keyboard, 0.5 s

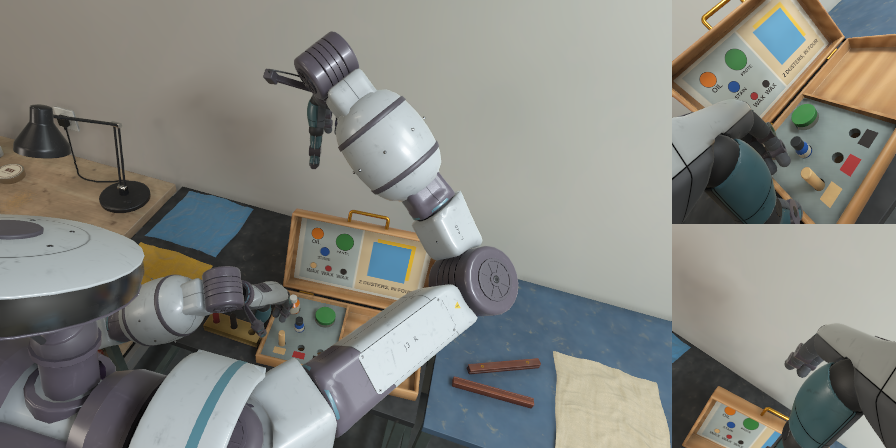R 16 539 860, 0 100 0, 25 0 97, 119, tips 21 -14 152, 30 130 154, 6 130 155. L -87 992 712, 1 100 1, -62 1 -78, 44, tips 21 -26 153, 30 -90 155, 6 -90 154. Base. Camera 1096, 5 67 74, 100 -8 0

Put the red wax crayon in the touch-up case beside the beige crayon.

L> a108 r7 w37 z3
